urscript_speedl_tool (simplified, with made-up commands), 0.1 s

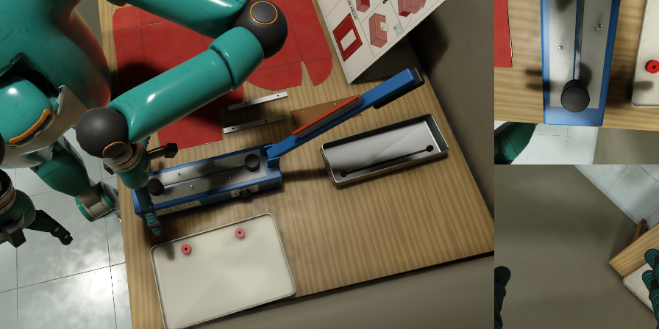R -360 546 50, -23 88 -42, 52 48 71, 126, tips 0 -75 146, 12 74 147, -12 74 147. L -227 711 224, 0 100 -1, 25 -1 -97, 126, tips 0 101 128, 12 -102 129, -12 -100 130. Base. Camera 829, -4 94 34, 100 5 0

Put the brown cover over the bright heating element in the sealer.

right: speedl(in_tool([0.000, 0.000, 0.000, 0.00, 0.00, 0.00]), a=5)
right: rq_move(0)
right: set_thumb([0.000, 0.000, 0.000])
right: set_index([0.000, 0.000, 0.000])
right: set_middle([0.000, 0.000, 0.000])
left: speedl(in_tool([0.000, 0.000, 0.000, 0.00, 0.00, 0.00]), a=5)
left: rq_move(0)
left: set_thumb([0.000, -0.028, 0.021])
left: set_index([0.000, 0.010, 0.013])
left: set_middle([0.000, 0.036, 0.025])
set_base([0.000, 0.000, 0.00])
